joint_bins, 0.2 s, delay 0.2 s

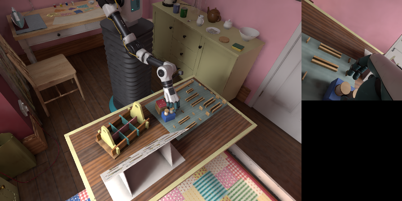R joints 39 0 56 -15 -60 26, 648 -272 116, 0 0 -100, 92 -38 0, 44, tips 15 18 124, 24 77 125, 6 76 125, -10 40 66, -22 39 60. Torso joints 410. Base. Camera 1019 -919 966, -43 51 -74, 74 67 3

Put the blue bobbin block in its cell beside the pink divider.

128 128 123 127 133 130 115 128 128 128 128 128 128 128 128 128 128 128 128 128 128 128 128 128 128 128
